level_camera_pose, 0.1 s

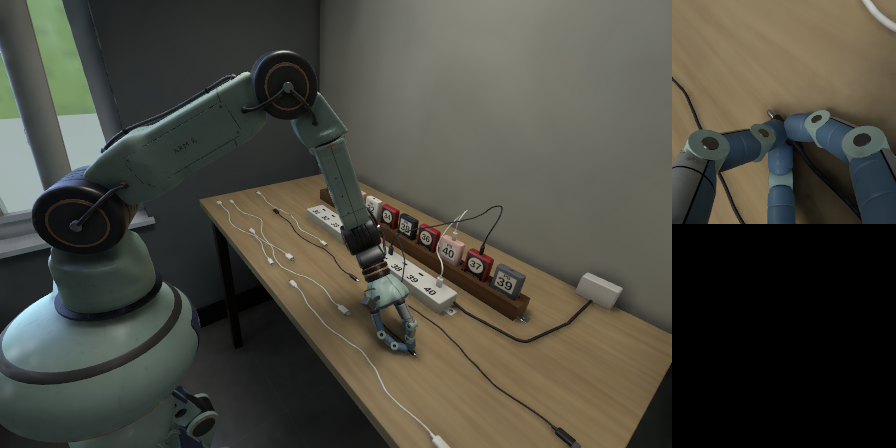R 169 541 476, 41 71 -58, -40 71 58, 2, tips 0 -6 145, 10 3 145, -11 3 145. Base. Camera 556, 2 48 88, 100 -3 0
R542635369541571442460571558002t500500500i500500500m500500500 B500500500

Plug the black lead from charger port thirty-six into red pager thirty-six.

R542633369541571442460571558000t500510494i482493489m518493489
